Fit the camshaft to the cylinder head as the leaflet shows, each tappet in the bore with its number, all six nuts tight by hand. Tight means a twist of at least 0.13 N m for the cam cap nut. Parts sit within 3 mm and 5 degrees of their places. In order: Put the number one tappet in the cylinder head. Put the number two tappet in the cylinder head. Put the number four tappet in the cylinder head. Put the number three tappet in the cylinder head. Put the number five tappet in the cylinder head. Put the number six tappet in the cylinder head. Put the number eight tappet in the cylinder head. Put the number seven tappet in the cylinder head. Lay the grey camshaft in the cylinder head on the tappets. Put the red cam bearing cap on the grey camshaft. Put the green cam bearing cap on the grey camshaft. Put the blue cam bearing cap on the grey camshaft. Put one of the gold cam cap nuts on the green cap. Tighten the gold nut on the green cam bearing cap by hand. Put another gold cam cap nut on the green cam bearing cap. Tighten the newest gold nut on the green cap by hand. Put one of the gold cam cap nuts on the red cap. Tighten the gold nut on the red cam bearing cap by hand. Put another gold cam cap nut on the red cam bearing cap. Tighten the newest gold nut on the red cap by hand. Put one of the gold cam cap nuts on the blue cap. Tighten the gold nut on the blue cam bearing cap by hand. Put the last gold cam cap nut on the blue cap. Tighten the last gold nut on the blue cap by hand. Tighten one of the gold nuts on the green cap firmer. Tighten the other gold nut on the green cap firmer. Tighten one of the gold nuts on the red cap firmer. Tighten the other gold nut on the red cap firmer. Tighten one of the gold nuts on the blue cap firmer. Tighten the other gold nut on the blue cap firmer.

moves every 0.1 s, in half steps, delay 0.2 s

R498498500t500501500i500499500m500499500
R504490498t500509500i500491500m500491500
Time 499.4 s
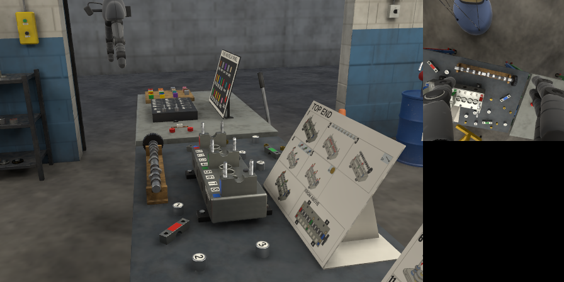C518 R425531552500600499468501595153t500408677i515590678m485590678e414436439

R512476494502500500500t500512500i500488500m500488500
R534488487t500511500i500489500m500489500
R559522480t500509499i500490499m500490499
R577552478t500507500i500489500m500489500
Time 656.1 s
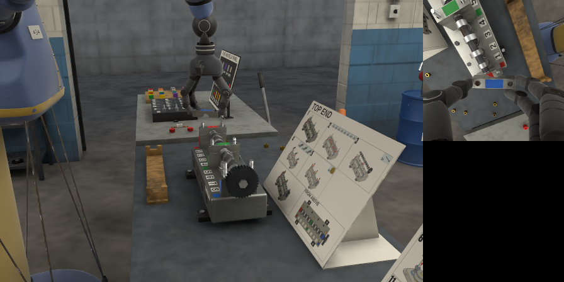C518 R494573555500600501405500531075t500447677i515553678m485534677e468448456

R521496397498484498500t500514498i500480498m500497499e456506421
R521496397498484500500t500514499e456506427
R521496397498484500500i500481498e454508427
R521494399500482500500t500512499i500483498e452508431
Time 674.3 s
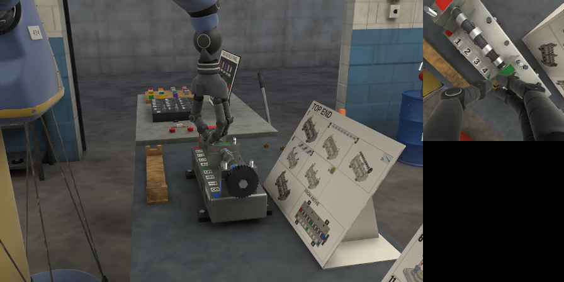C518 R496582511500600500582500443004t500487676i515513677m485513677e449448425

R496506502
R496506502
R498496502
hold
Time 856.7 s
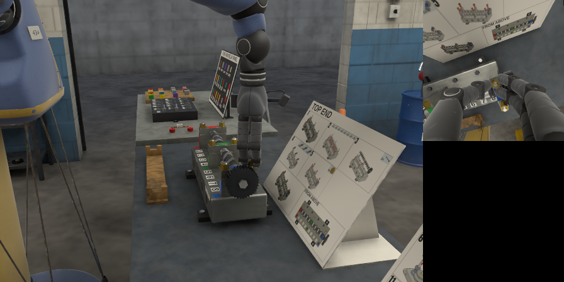C518 R522582470500600500478500403008t500485676i515516678m485515677e439456410

R500496500500592500500e502520496
R500496500500598500500t500504499i500495499m500497499
R500496500500600500500t500506498i500494498m500496499e500518494
R498496500500600500500
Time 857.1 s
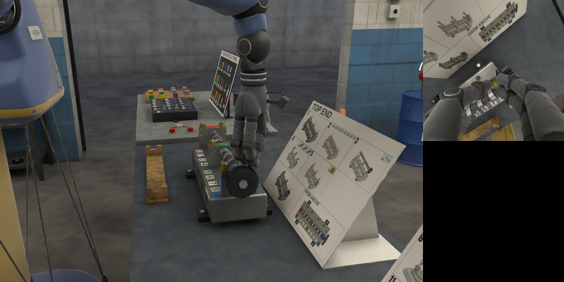C518 R522582470500600500440500420008t500486675i515516678m485515677e439458409

R498496500500600500500m500496499
R498498498500600500500e500520494
R496496498500600500500
R496496500500600500500
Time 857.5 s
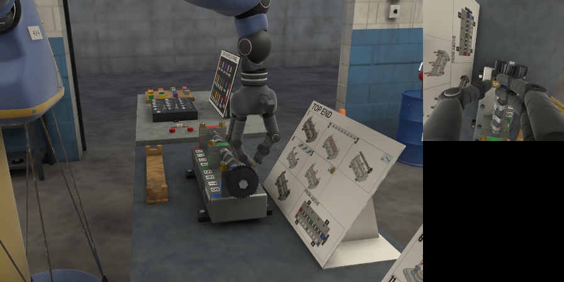C518 R523582469500600500402500480007t500486676i515515678m485514677e438462408

R496498500502600500500e498518494
R496496500502600500500
R494496500500600500500
R494498500500600500500e500518496
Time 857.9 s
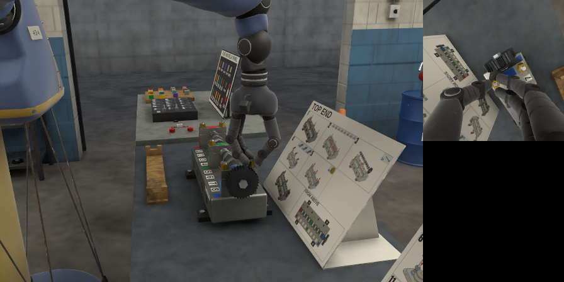C518 R522583468500600500414500551006t500486676i515515678m485514677e437465406

R494498502500600500500
R494496502502600500500
R494498502502600500500e500518496
R494498502502600500500
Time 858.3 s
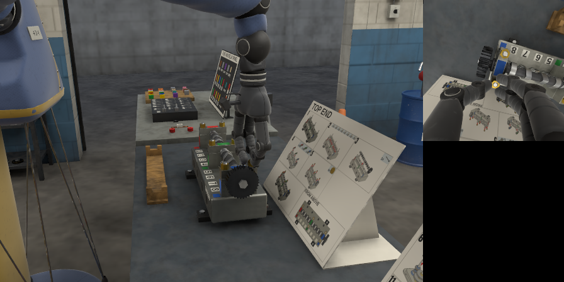C518 R522582468500600500471500596006t500486676i515515678m485513677e437468405

R494496504500600500500
R494498504500600500500e502514500
R496498504502598500500
R496496506502598500500
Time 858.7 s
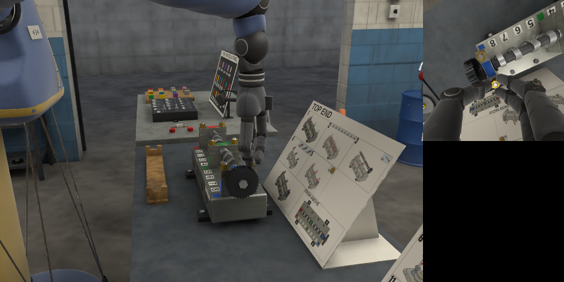C518 R521583468501600500542500591006t500485676i515514677m485513677e436472404

R496496506502596500500e502512500
R496498506502596500500
R498496506500596500500
R498498506500596500500t500507497i500497499e504510502
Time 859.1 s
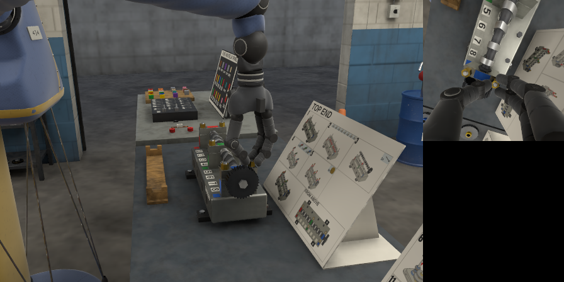C518 R520583468500600500592500540006t500486676i515514677m485513677e436474404

R498498506502596500500
R500496504502586500500t500505499i500498500m500498500
R500494502500552500500t500501500i500499500m500499500e504498504
R500490502t500499500i500501500m500501500
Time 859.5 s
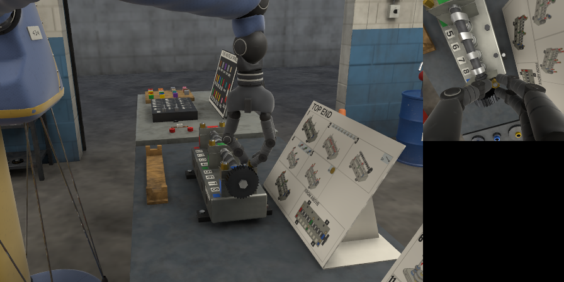C518 R520583469500600500596500471006t500486676i515514677m485513677e436476403

Rt500497500i500503500m500503500
Rt500497500i500504500m500504500
Rt500497500
Rt500497500i500502500m500503500
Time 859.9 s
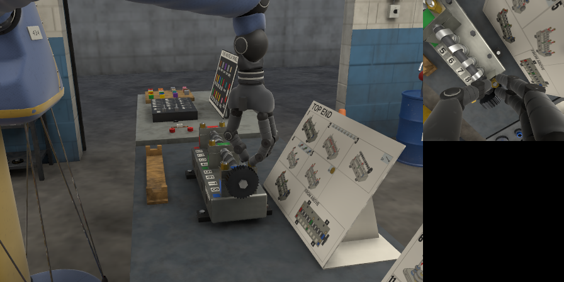C518 R521582469500600500587500450008t500484676i515515677m485514677e437475404

R498496502500488500500i500502500
R498496500500454500500t500498500m500502500e500496500
R498496500500422500500
R496496500500406500500e500490502
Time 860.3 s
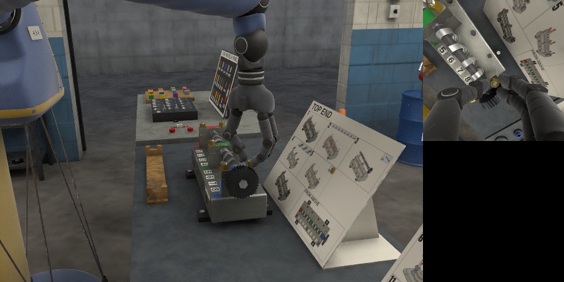C518 R521582469500600500588500453015t500480676i515518678m485518678e436475404

R496498500498404500500
R498496500498404500500
R500496500500404500500e500494500
R500496500500404500500
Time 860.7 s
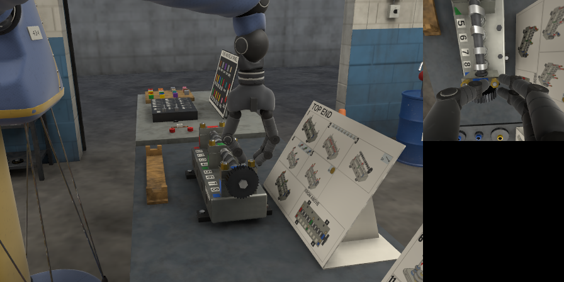C518 R521582469500600500599500514017t500479676i515519678m485519678e436472404

R498496498500404498500e500490502
R498498500498404498500
R500496500498404500500e504488506
R500498502498404500500t500498501
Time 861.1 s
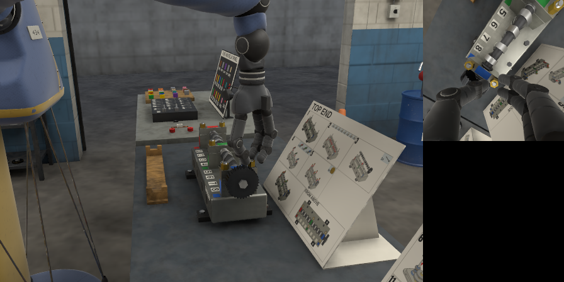C518 R521582468500600500566500575017t500480676i515519678m485519678e436470404

R500496502500406500500
R498498502500404500500e502490504
R500496502500402500500
R500496504498400498500e504484508
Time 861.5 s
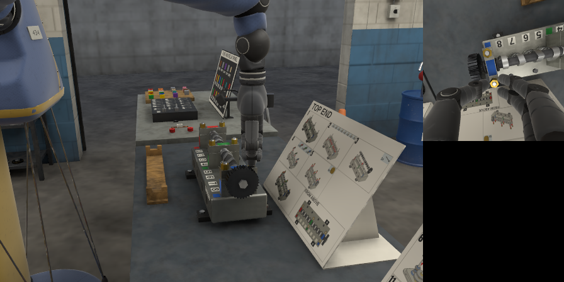C518 R521582468500600500502500600017t500480676i515519678m485519678e437468405

R500498504498398498500
R500496504498398498500
R500496504500400500500e506490508
R498496504500400500500
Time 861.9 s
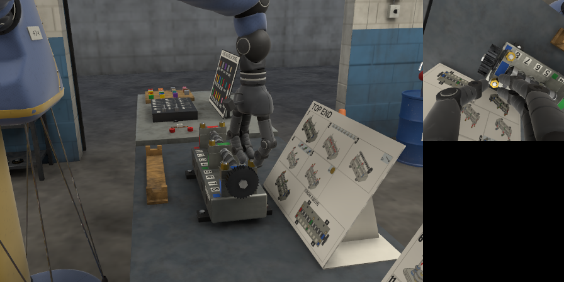C518 R522582468500600500434500576018t500479677i515519678m485519678e437464407

R498496504500400500500e504484508
R496496504498400498500
R498496506498400498500
R496496506500400500500e504486508
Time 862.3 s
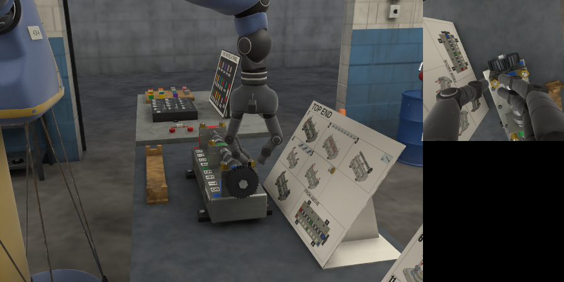C518 R522582469500600500401500512018t500479677i515519678m485519678e438461408

R496496504500400500500
R496496504500398498500e504482510
R496498504498400498500i500501501
R496496502498400500500
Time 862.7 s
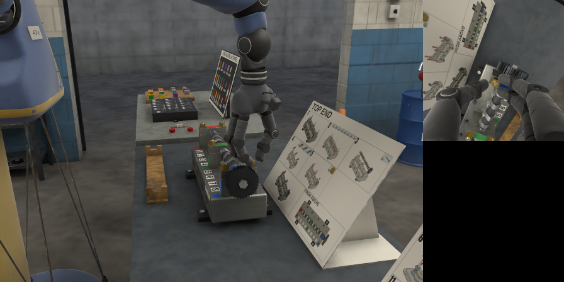C518 R522582469500600500419500442018t500479677i515519678m485519678e438457409

R494498502500400500500e504484510
R496496502500400500500
R494494502500400498500t500501500i500498500
R494498502500424500500t500505500i500494500m500496501
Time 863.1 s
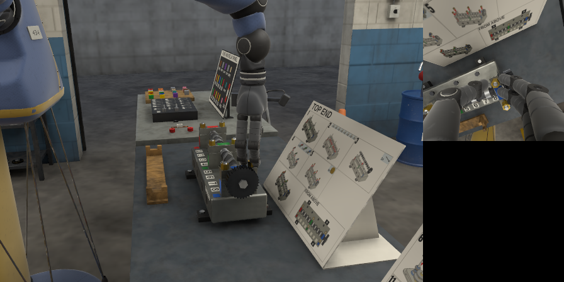C518 R522582469500600500479500402019t500479677i515520678m485519678e439453411

R496502502500464500500
R498504504t500505500i500494500e504516498
Rt500502499i500498499m500499499
Rt500504498i500496498m500496498
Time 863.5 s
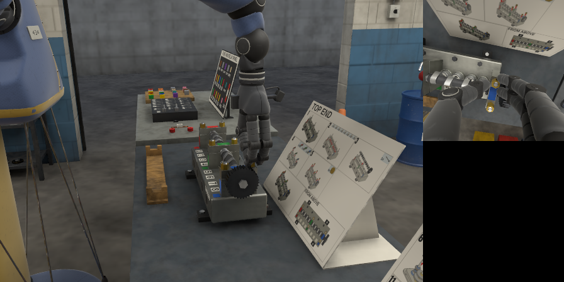C518 R521582470500600500531500405012t500482677i515516679m485517678e439450412

Rt500506498i500494498m500495498
Rt500507498i500494498m500494498
R498494502500526500500
R500494502500566500500i500495498m500494498
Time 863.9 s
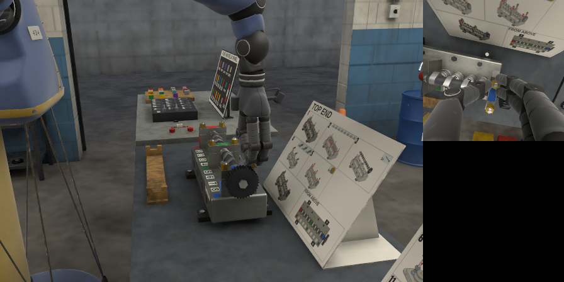C518 R521583470500600500531500405005t500486676i515513678m485515678e439452412

R500496502500592500500
R500496502500600500500i500495498e504522496
R500496500500600500500
R500496500500600500500
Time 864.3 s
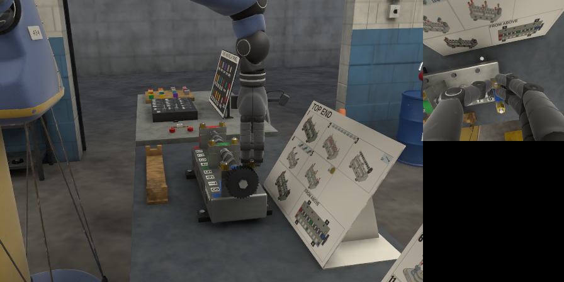C518 R522583470500600500483500402004t500487676i515512678m485514677e438455410

R500494500500600500500e502524494
R498496500500602500500
R498496500500602500500e502518496
R498494500500600500500t500506497
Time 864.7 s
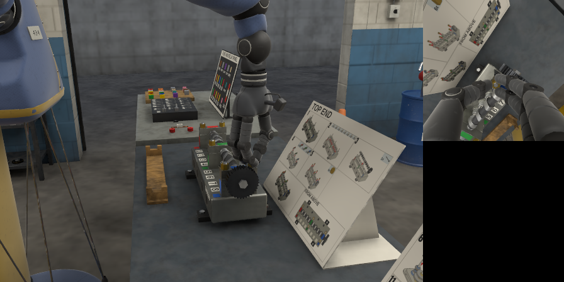C518 R522583469500600500421500439004t500487676i515512677m485514677e438459409

R496494500500600500500
R496496500502600500500e500518496
R496496500502600500500
R496494500500600500500
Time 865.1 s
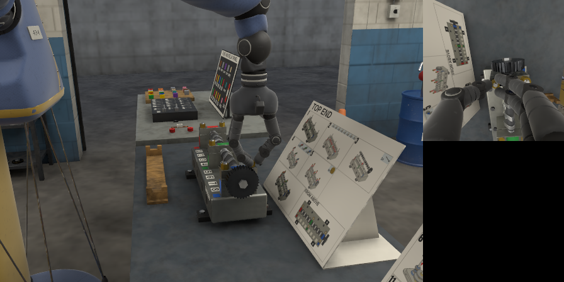C518 R522583468500600500400500508004t500486676i515511677m485513677e438463407

R496494500500602502500
R496494500502600500500e500516496
R494494502500600500500
R494494502500600500500
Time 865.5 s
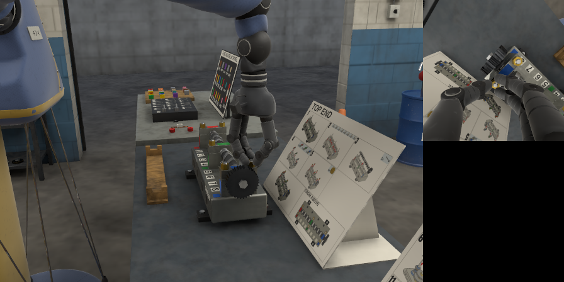C518 R522583468500600500432500574003t500486676i515511677m485513677e437466406

R494496502502600500500e500514498
R494496502502598500500
R494496502500596500500
R494498502500596500500t500505499i500499500m500499500
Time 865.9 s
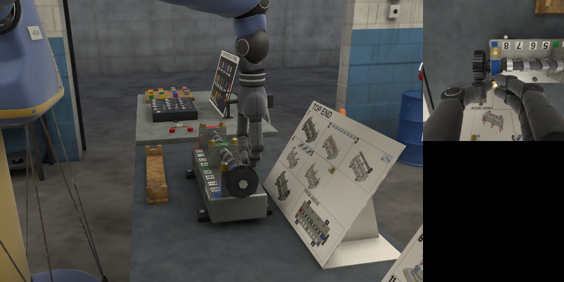C518 R521583468500600500499500600002t500487675i515510677m485512677e436468405

R496498504502596500500t500503499e502518498
R496498504502596500500
R496500504502596500500e502512500
R496500504500596500500
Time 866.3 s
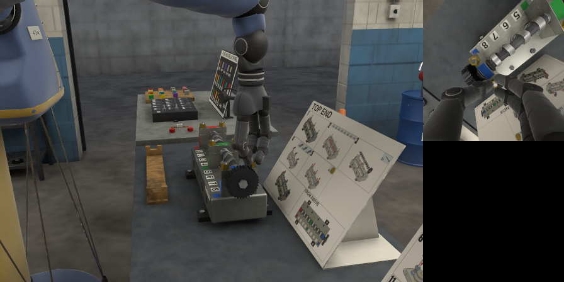C518 R521582468500600500564500577001t500488675i515510677m485512677e436471404

R498498504500596500500
R498500506502596500500e502514500
R498500504502596500500
R498498504500594500500
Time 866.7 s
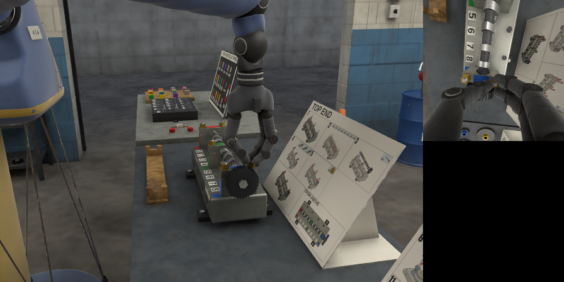C518 R520582469500600500599500517001t500488675i515510677m485512677e436474404

R500498504500588500500t500502499e504510502
R500496504500558500500t500501500m500499500
R500492502t500499500i500501500m500501500e502488504
Rt500498500i500503500m500503500
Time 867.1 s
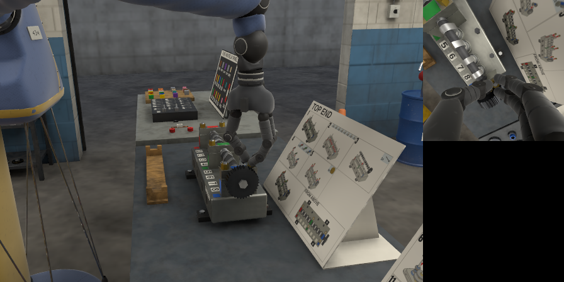C518 R521582469500600500589500454001t500487675i515510677m485512677e436476404

Rt500497500i500504500m500504500
Rt500496500i500505500m500505500
Rt500495501i500507501m500505501
Rt500496501
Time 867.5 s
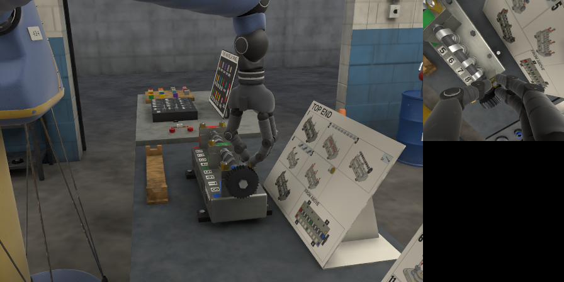C518 R521582469500600500587500450006t500485676i515512677m485514677e437474404

R496496502500494500500t500497501
R496496500500462500500i500502500m500502500
R496496500500426500500i500502500
R498496500500406500500t500499500m500501500e500492500
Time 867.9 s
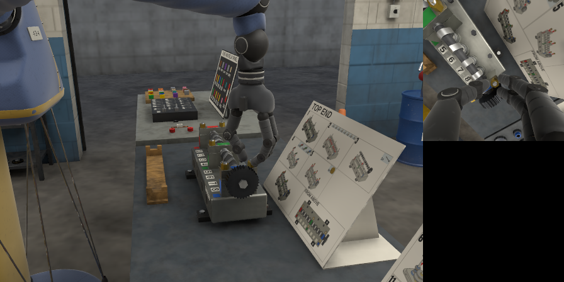C518 R521582469500600500589500455016t500480677i515518678m485518678e436474404

R498496500498404500500
R498496500498404498500e502488504
R498498500500404498500
R500494498500404500500
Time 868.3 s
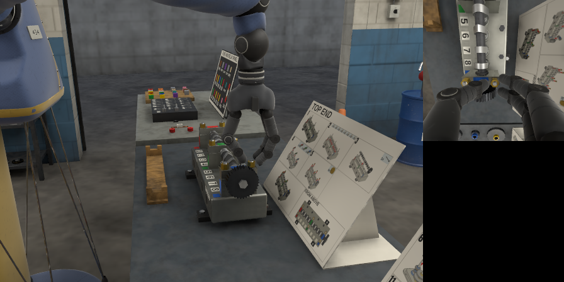C518 R521582469500600500598500520018t500479677i515520678m485520678e436472404

R498496498498404500500e504490506
R500498502498404500500
R500496502498404500500
R500498500500404500500e502490504
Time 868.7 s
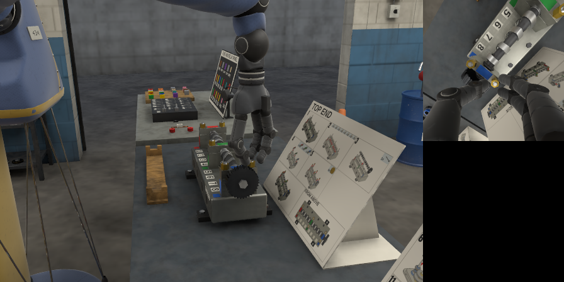C518 R521582468500600500562500579017t500480676i515520678m485520678e436470404

R500498500500402500500
R500496502500402498500t500498500
R500498502498400498500t500497501e504488506
R500496504498400500500t500499500
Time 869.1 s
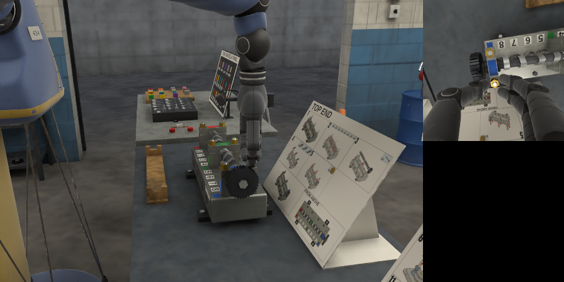C518 R521582468500600500495500600017t500480676i515520678m485520678e437467405

R500494506498400500500
R498496504500400500500e504486508
R498496504500400498500
R498496504500400498500
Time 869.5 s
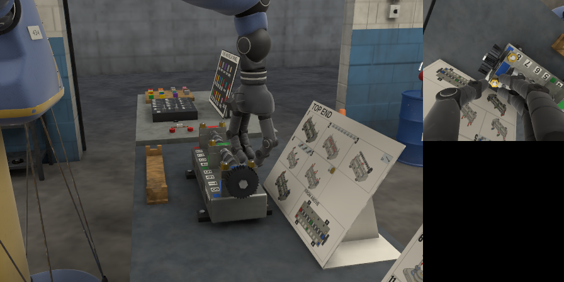C518 R522582468500600500429500571019t500479676i515520678m485520678e437464407

R498498504498400500500e506490508
R498498504498398500500e506484510
R498496506500398500500
R496496504500400500500e502484508
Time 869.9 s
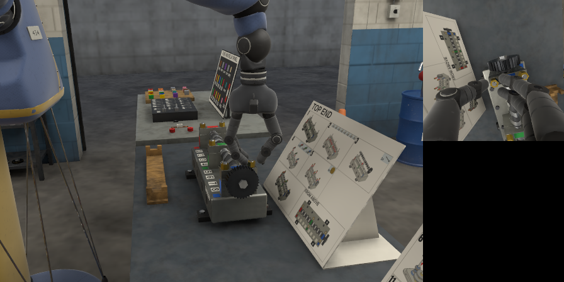C518 R522582469500600500400500505019t500479676i515520678m485520678e438461408

R496496504500400498500
R496496504500400498500
R498496500498400498500e504482510
R498498504498400500500
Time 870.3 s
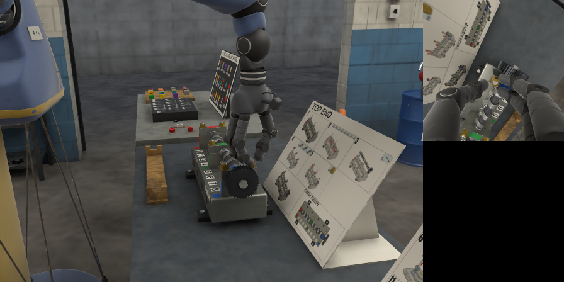C518 R522582470500600500423500436019t500479676i515520678m485520678e438456410

R496496506500400500500
R494496504500400500500e502484508
R494496500500410498500t500504500i500496500m500496500
R494500502500444498500
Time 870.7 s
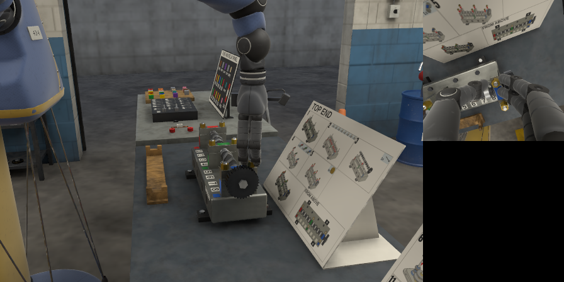C518 R522582470500600500486500401019t500479676i515520678m485520678e439452412

R496504504500480500500t500504500m500495500e504516498
Rt500504500i500496500m500495500
Rt500501500i500499500m500499500
Rt500504499i500497499m500497499
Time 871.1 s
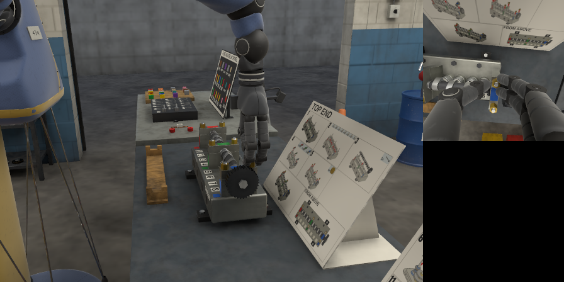C518 R521583470500600500520500402011t500483676i515516678m485515678e438451412

Rt500507497i500495498m500495498
R498496502500510500500t500507497i500494498m500494498
R500496502500544500500t500504499i500496499m500495499
R500496502500580500500t500503499
R500498500500596500500i500497499m500495498
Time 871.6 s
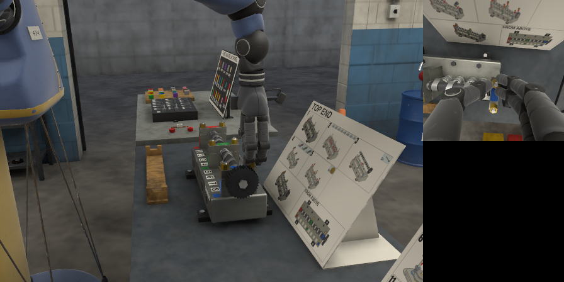C518 R521583470500600500517500401004t500488675i515513677m485513678e439452412

R500498500500600500500t500504499e502520494
R500498500500600500500i500497499m500495498
R500496500500600500500t500502499i500499500m500498499
R500498500500600500500e502524494
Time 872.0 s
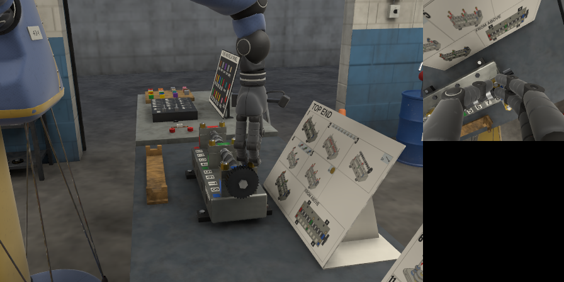C518 R522582470500600500455500411002t500488675i515512677m485512677e438456410

R498498498502598500500t500502499
R498498498502598500500
R498498498500600500500e502520496
R496498498500600502500
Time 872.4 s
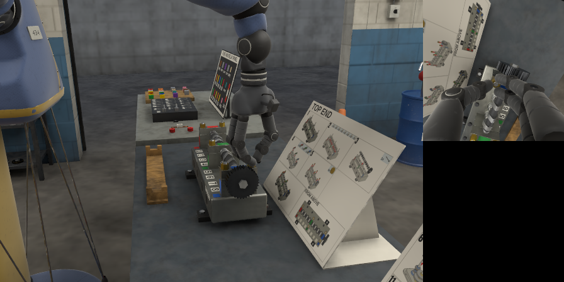C518 R522582469500600500407500464002t500488675i515512677m485512677e438460408

R496498500500600502500
R496498498500600500500e500518496
R494498498500598500500
R494498500502598500500
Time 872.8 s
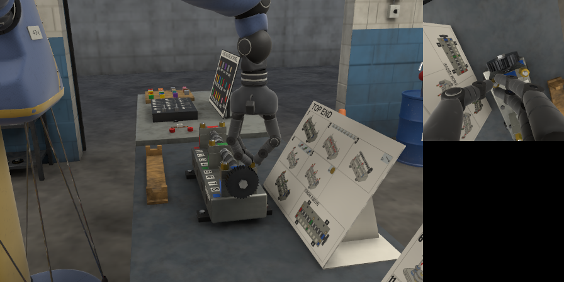C518 R522582468500600500407500535002t500488675i515511677m485511677e438464407

R494498500502600500500e500516496
R494498500500600500500t500503499
R494498502500600500500
R494498502500600500500e500518496
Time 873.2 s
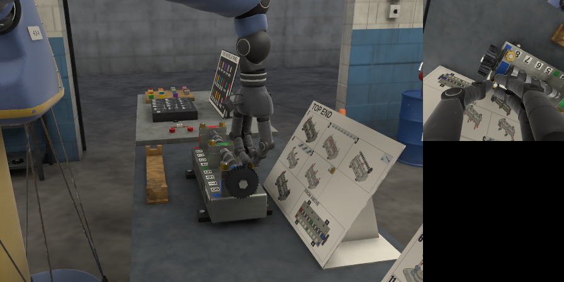C518 R522582468500600500454500589001t500488675i515511677m485511677e437467405

R494498502502598500500m500500501
R494498504502598500500
R494498504502600500500e500512498
R496498504500600502500
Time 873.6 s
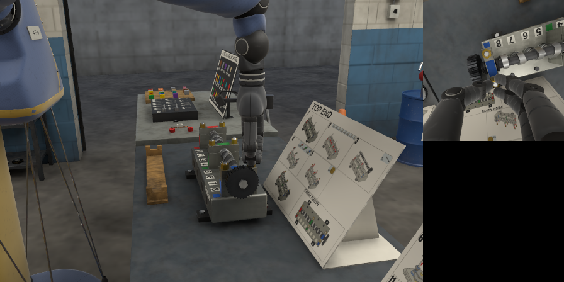C518 R521582468501600500525500597001t500488675i515511677m485511677e436469404

R496498506500600502500m500498499
R496500504500600500500
R496500504502598500500e498514496
R498500504502596500500t500501500i500500501m500497499
